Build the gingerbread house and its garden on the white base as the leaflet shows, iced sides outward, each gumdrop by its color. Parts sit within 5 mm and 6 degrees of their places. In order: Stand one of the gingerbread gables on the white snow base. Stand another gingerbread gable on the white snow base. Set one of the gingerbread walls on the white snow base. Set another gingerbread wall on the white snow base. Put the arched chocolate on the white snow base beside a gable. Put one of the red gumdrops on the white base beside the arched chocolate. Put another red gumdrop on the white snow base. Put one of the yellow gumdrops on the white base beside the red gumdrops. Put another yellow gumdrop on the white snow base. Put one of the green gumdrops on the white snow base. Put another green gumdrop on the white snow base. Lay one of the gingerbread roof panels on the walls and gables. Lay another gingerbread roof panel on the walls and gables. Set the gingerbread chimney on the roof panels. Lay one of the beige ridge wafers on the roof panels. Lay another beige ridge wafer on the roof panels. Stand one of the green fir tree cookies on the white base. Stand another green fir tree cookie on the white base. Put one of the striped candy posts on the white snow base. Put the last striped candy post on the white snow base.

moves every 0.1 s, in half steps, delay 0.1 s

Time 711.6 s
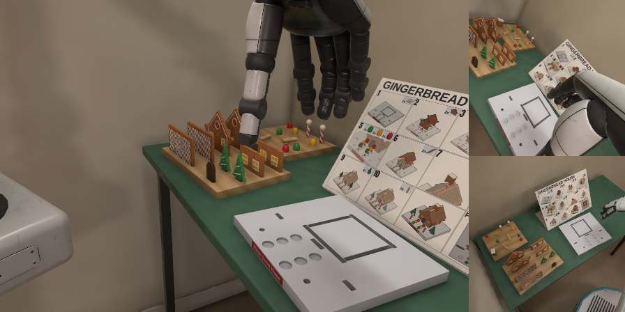C522 R519531361500600501561499579137t521485675i530648677m506649678r482650673l460647646e407431345

hold
B505500500
B517499500
R501500503 B533497500
B546496500
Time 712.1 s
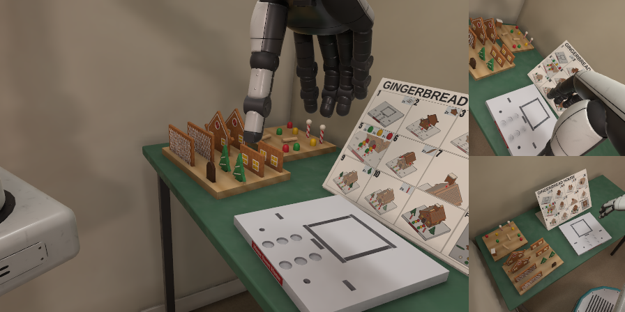C522 R523531366501600501561499579137t521484675i530648677m506649678r482650673l460647646e412431351

B552496501
B552496501
B546496500
B534497500
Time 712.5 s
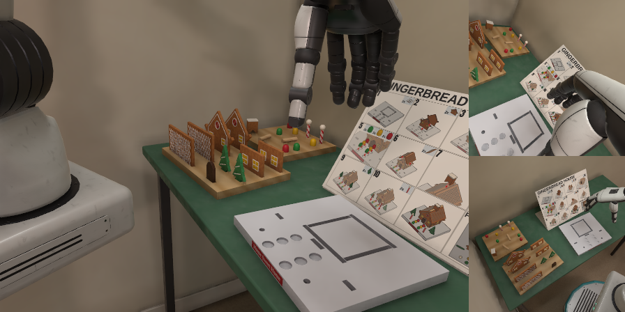C522 R539532384500600501561500579137t521484675i530648677m506649678r482650673l460647646e427431367

B519498500
hold
hold
hold
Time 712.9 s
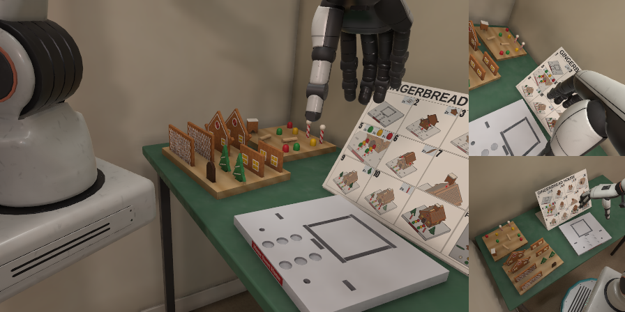C522 R542531386500600501561500579137t521484675i530648677m506649678r482650673l460647646e430431371

hold
hold
hold
hold
hold
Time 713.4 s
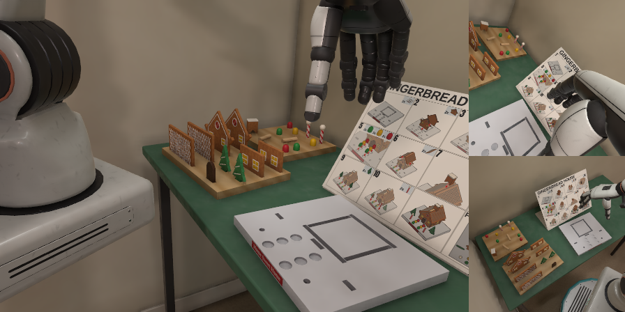C522 R542531387500600501561499579137t521484675i530648677m506649678r482650673l460647646e430431371

Ri501500500r500489502l500498501
Ri502500500m502500500r500447494l502472509
Ri503500500m503500500r502412457l508428497
Rr504426428l510413459
Rr502465437l506443434
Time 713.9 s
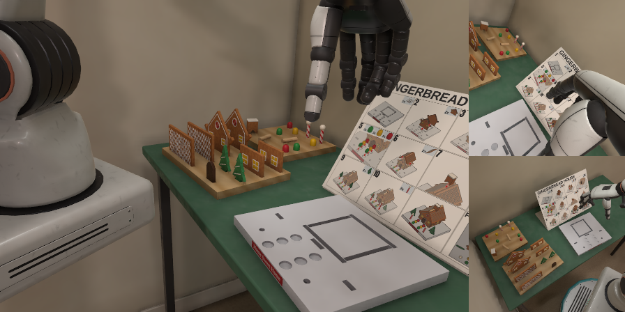C522 R542531387500600501561499579137t521484675i533648677m508649678r484562631l468573641e430431371

Ri501500500r501495464l502481447
Rr501500488l500500476
Rr501500494l501500497
R497500507t500505501i500492501m500494500l501501496
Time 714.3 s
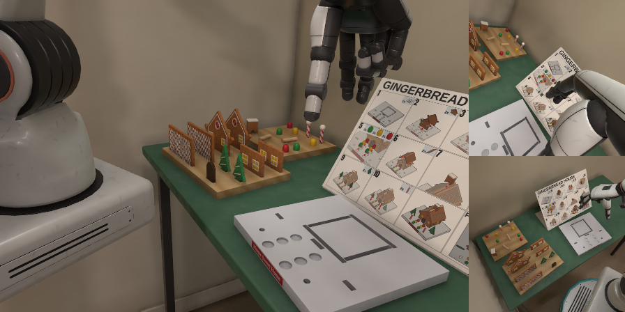C522 R542531387500600501561499579137t521484675i534648677m509649678r486557596l469554588e430431371

R494502523t500511501i500486501m500489500
R488506543t500512501i500486500m500488500
R482510560498504499500t500513500i500489500m500488500
R477512579497506501500t500512500i500489500m500488500
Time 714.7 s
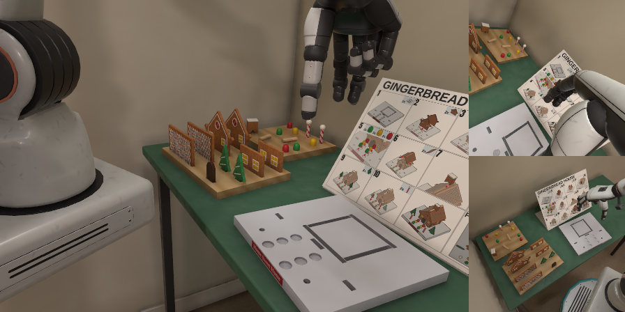C522 R540532393500600501561500579118t522496677i533633678m508637678r486557594l470555585e429431371

R474512593497506501500t500513500i500487500m500488500
R471514600497506501500t500513500i500488500m501488500
R472514603498508499500t500512500i500488500m501488500
R472512603500510500500t500511500i500488500m500488500
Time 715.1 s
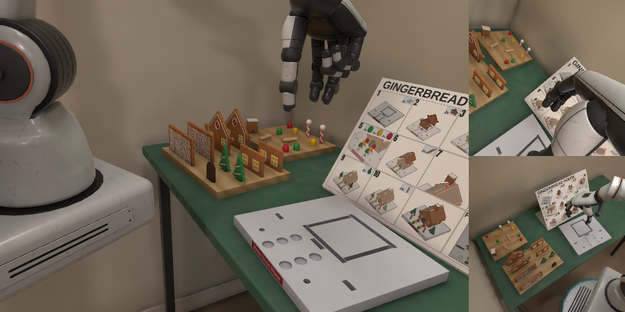C522 R534536416498600497566504575083t521514677i533616678m509620678r486557594l470555585e424431369

R471512602500510500500t500510500i500488500m500488500
R471514602500508500500t500510500i500488500m500488500
R471514600500508500500t500509500i500488500m500488500
R472514603503510499500t500509500i500488500m500488500
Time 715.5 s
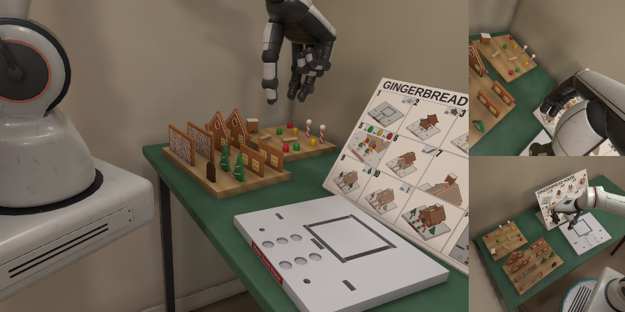C522 R527540439496600495571507570055t521526677i533600678m509605678r486557594l470555585e428431369

R473512601503510499500t500509500i500488500m500488500
R471514600503510499500t500510500i500495500m500488500
R471516602503510497500t500510500i500494500m500494500
R469516600505510498500t500511500m500494500
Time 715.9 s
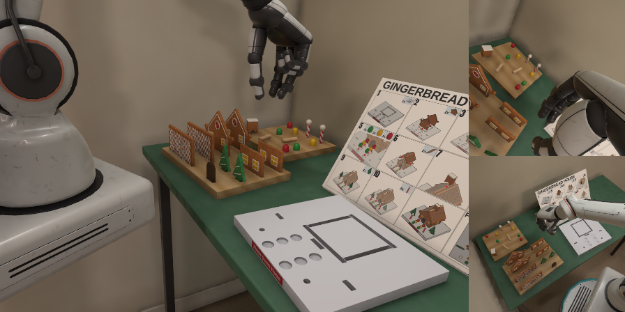C522 R521543461496600495577506564031t522538677i533590678m509590678r486557594l470555585e435431374

R471516602505510498500t500502499i500496499m500497499r500500499
R471518600505510498500t501513496i499491497m499490497r500501496l500501497
R472520598506508496500t500503500i500499500m500499500r499500500l501500500
R471520596506508496500t500508499i500498500m500497499r500500499l500500499
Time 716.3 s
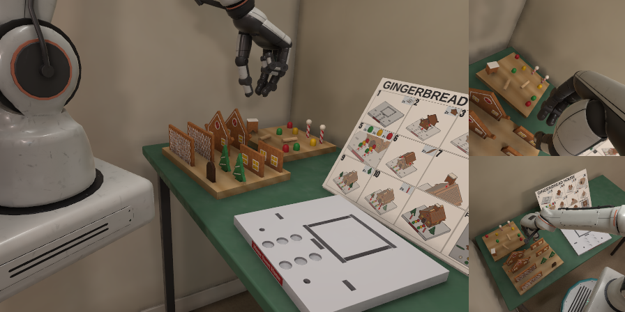C522 R514547483498600497581503558013t522549674i533582676m508583676r486557592l470556583e441433386

R472522592505508498500t501517495i499493498m500493497r500500497l500500498
R476526583505506498500t499498501i500503501m500502501r500500501l500500501
R480528571505506498500
R484530554t499488504i501507502
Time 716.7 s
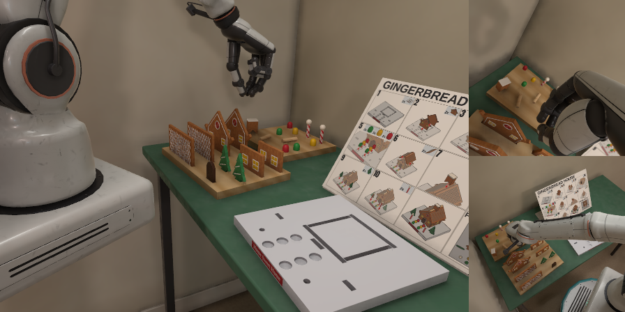C522 R509552500499600499584501554007t522554674i533582677m509582676r486557592l470556583e445436396

R489532536
R495532519503500499500
R499524508
R500516500
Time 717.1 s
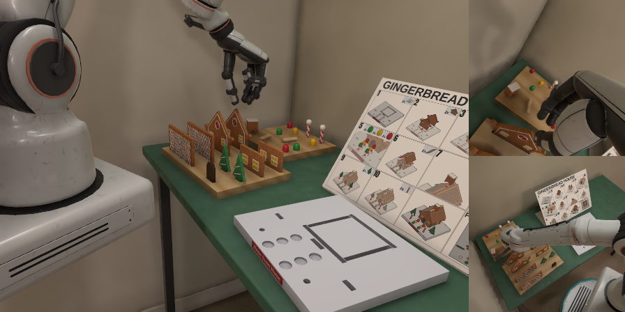C522 R507560508500600500585500553019t521547677i534586678m509587678r486557594l470556585e447440406

hold
hold
hold
hold
hold
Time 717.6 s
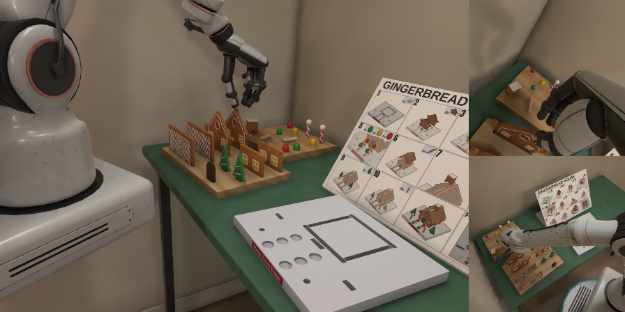C522 R507561508500600501585500553019t521547677i534586678m509587678r486557594l470556585e447440406

hold
R500496496
hold
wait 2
R496522492
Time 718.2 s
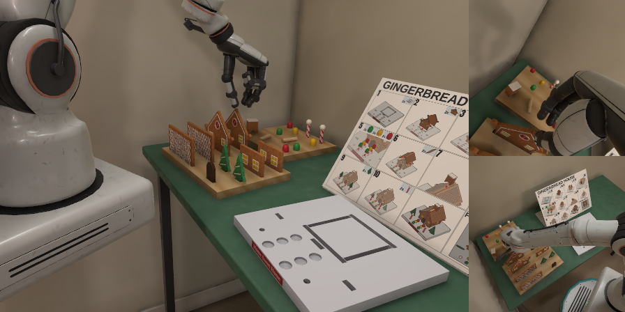C522 R507561508500600501585500553019t521547677i534586678m509587678r486557594l470556585e447440406

R493548489
R495554492
R496544494
R498530495
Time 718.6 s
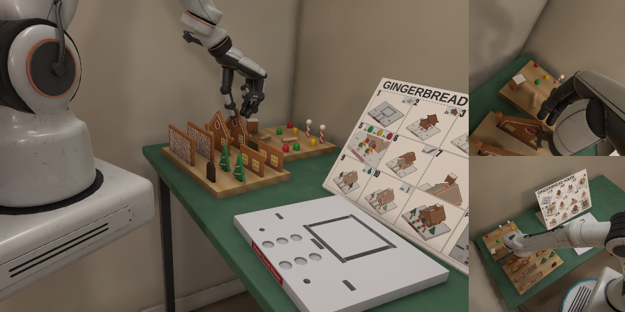C522 R506571507500600500585500553019t521547677i534586678m509587678r486557594l470556585e449442410

R500518496
R501506498
hold
hold
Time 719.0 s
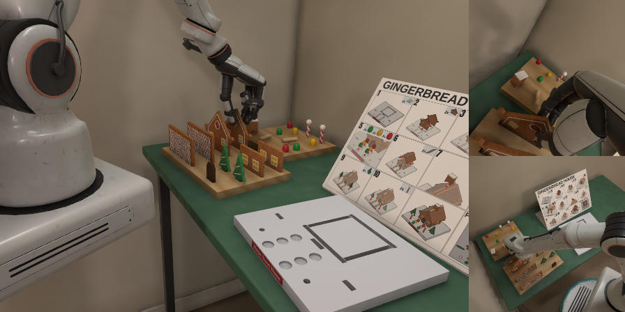C522 R506574507500600501585500553019t521547677i534586678m509587678r486557594l470556585e449443411

hold
Rt500505500i500495500m500495500
hold
Rt500505500i500495500m500495500
Rt500504500i500495500m500495500
Rt500504500i500495500m500495500
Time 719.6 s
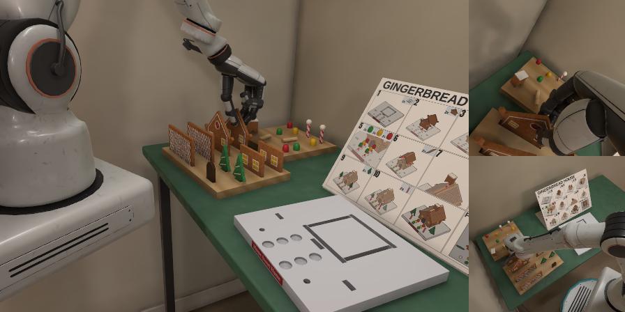C522 R506574507500600500585500553009t522552677i534581678m509581678r486557594l470556585e449443411

Rt500504500i500494500m500495500
R499498497t500503499i500498499m500498499
Rt501511496i499496498m500496497r500501497l501500497
Rt502518494i498493497m499493496r500500496l501500496
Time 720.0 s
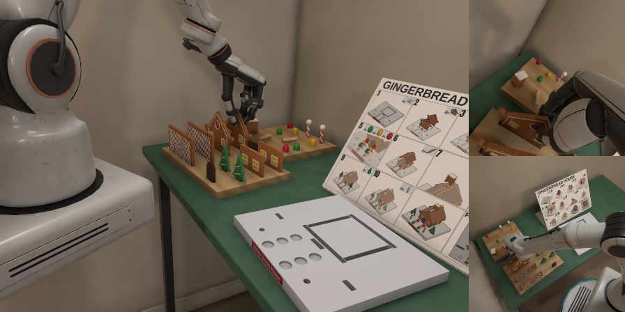C522 R506574507500600501585500553005t521552677i534578678m509578678r486557594l470556585e449443411

Rt502519493i498492497m499492496r500500496
Rt502519494i498490497m499491496r500500496l501501496
Rr500500496
Ri498490496r500501496l501501497
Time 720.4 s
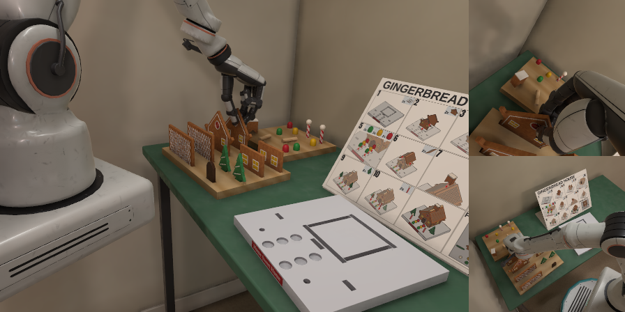C522 R506574507500600501585500553003t522554676i534578678m509578678r486557588l470556580e449443411

Rr500501496l500501497
hold
R499490497r499501496l500501497
R501474498
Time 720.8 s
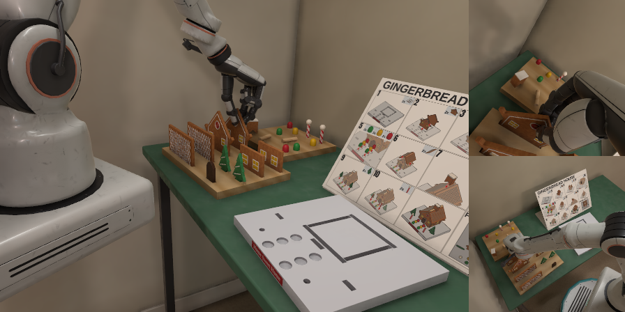C522 R506574507500600500585500553003t522554677i534578678m509578678r486558584l470558576e449443411

R501456496500502500500r499501497l500501497
R503440493500508500500
R510432480500522500500r500502498l500501498
R522432463500536500500
